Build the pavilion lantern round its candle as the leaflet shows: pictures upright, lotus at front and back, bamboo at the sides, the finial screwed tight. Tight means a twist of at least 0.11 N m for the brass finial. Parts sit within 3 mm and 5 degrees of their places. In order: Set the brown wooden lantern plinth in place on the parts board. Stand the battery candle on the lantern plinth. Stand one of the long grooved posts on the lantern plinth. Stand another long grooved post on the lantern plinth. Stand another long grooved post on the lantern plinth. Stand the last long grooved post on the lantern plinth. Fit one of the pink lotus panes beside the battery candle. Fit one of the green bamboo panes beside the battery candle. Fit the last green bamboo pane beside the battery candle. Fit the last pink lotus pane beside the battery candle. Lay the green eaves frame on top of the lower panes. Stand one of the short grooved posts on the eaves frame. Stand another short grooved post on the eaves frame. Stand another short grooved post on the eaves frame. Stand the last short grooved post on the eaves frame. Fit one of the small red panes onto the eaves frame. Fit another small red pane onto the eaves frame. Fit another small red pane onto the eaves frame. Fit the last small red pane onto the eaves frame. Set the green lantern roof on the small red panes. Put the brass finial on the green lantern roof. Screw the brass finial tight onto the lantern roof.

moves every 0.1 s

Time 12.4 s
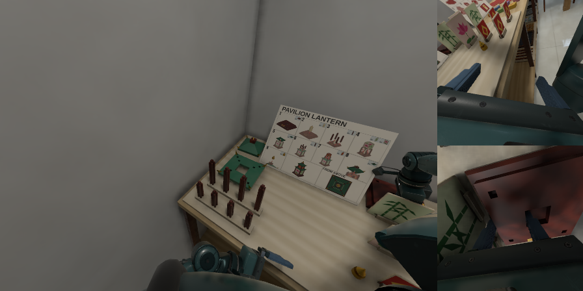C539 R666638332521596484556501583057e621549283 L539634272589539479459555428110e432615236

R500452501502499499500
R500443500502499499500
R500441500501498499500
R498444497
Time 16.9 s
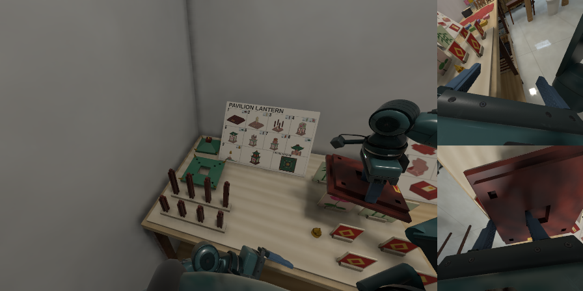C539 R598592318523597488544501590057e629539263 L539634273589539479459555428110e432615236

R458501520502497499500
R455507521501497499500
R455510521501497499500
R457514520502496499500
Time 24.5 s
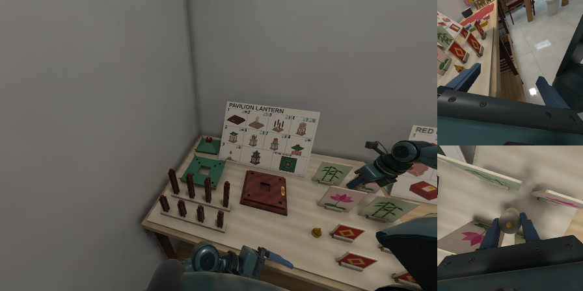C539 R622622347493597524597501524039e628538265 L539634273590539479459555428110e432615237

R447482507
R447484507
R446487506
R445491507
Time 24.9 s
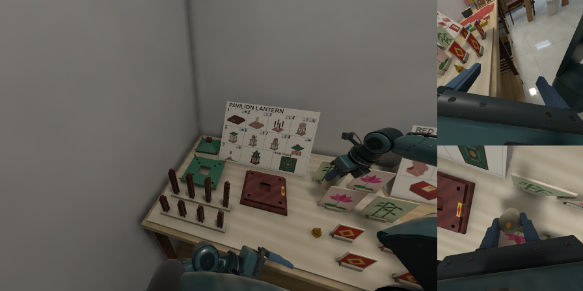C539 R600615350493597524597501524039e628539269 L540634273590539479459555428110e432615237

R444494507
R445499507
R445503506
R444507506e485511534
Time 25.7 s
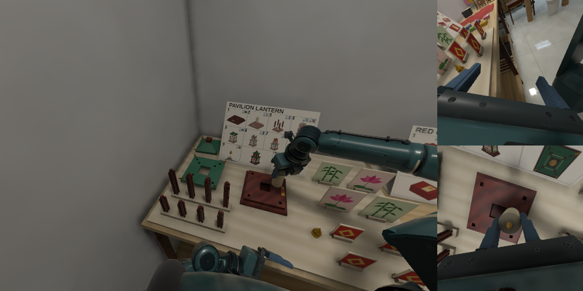C539 R553619354493597524597500525039e614550295 L540634273590539479459555428110e432615237

R471512504e483510519
R485508501
R495503500
hold
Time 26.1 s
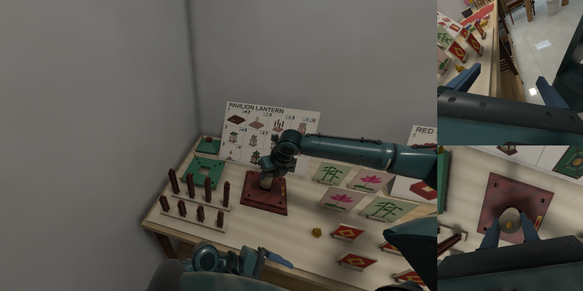C539 R545622355493597524597501525039e610553300 L539634273590539479459555428110e432615237

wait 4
R501499500
hold
hold
hold
R500501499
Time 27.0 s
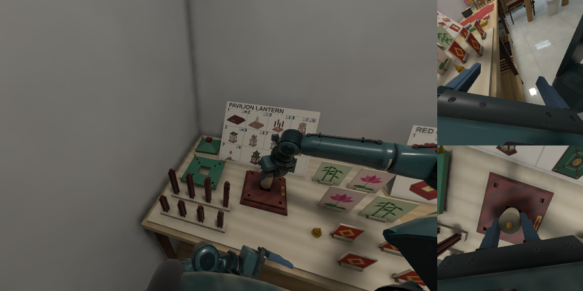C539 R545622355493597524597501525039e610553300 L539634273590539479459555428110e432615237

R500502498500500501500
R500502498501500501500
R501502498
R501505499
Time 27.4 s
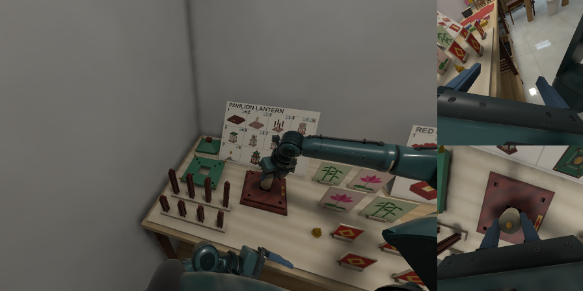C539 R546623355492596525597501525039e610553299 L539634273590539479459555428110e432615237

R500509499
R499511500
R500510500
R500506500
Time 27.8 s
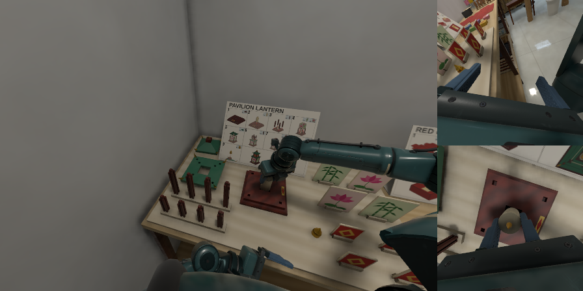C539 R545627354492596525597501525039e610554299 L539634273590539479459555428110e432615237

hold
hold
hold
R500500500500500500512
hold
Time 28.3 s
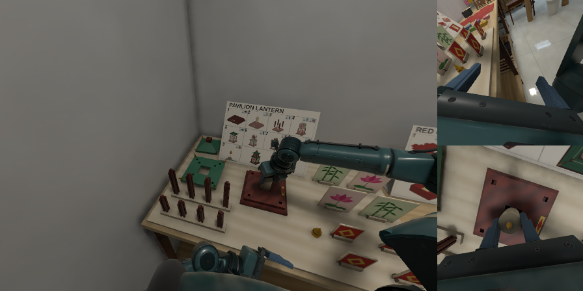C539 R545627354492596525597501525040e610555299 L539634273590539479459555428110e432615237

hold
hold
R500492500
R500479500
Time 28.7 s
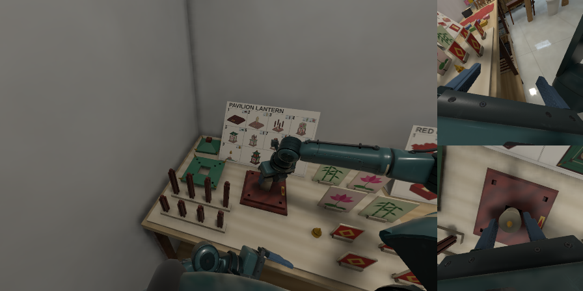C539 R545626354492596525597501525051e610554299 L539634273590539479459555428110e432615237

R497468498499502500500
R490463495497505500500
R479466491495509500497
R467474486494512500500
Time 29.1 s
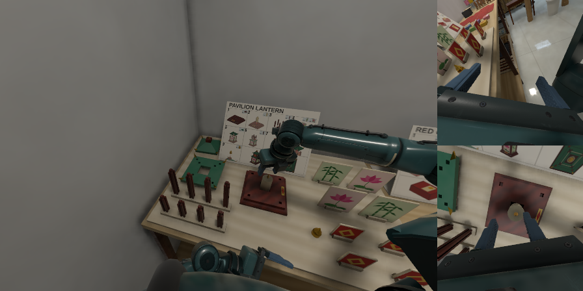C539 R541612352494597522598502518050e609551302 L539634273590539479459555428110e432615237

R460480482493513500495e473498526
R457482481492514500500
R458482481492514500500
R458482481493513500500
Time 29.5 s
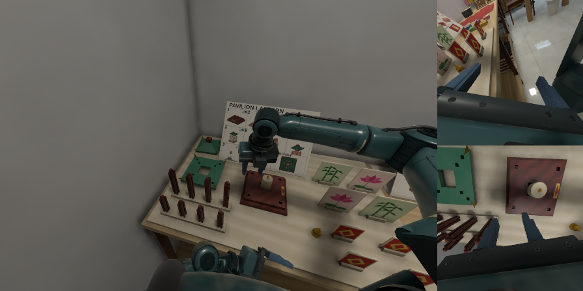C539 R524604344498599512600502497045e596551312 L540634273590539479459555428110e432615237

R458483481493513500496
R459485481493513500500
R466493485493512500500e468498515
R477507490495510500500
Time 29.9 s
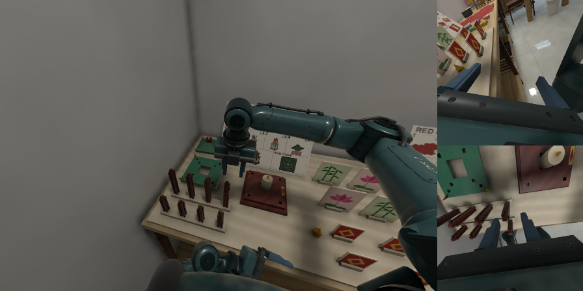C539 R508598337500600502598500479041e581550321 L540634273590539479459555428110e433615237

R488514495497507500500
R496509497498503501500
hold
R500500500
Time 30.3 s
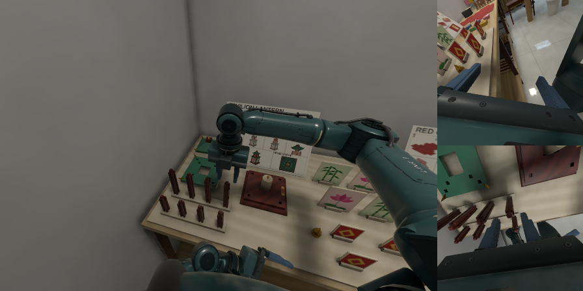C539 R505601335500600499596500472041e578552321 L539634273590539479459555428110e432615237

hold
hold
R500519500500500500495
R500537501500499500488
R500541500
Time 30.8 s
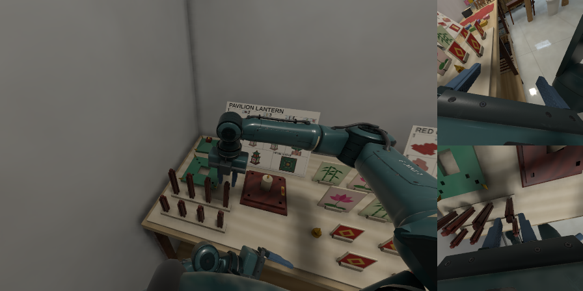C539 R504609335500600499596500473029e578556321 L540634273590539479459555428110e432615237

R500532500
R500518499
R500507500
hold
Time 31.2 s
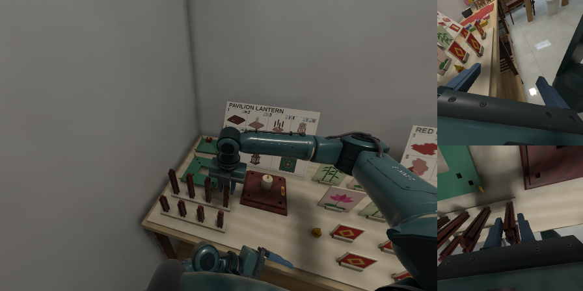C539 R504618335499600499596500473029e578560320 L539634273590539479459555428110e432615237

R500500500500500500471
hold
hold
hold
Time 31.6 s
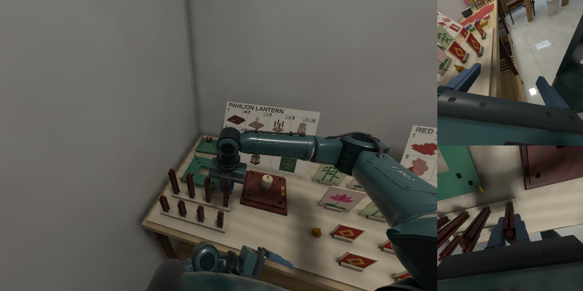C539 R504618335499600499596500473018e578560320 L539634273590539479459555428110e432615237

hold
hold
R501497501
R502486502
R504475505
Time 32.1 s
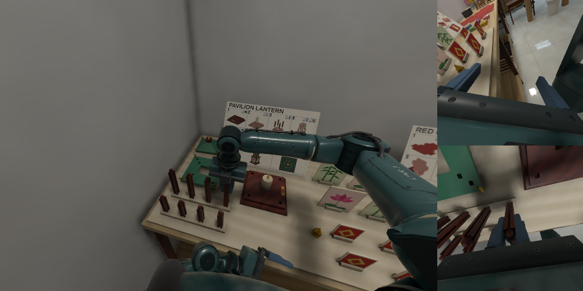C539 R505616335499600499596500473018e579559320 L539634273590539479459555428110e432615237

R515473516
R525477527e516483497
R532481534500501500500
R532482535
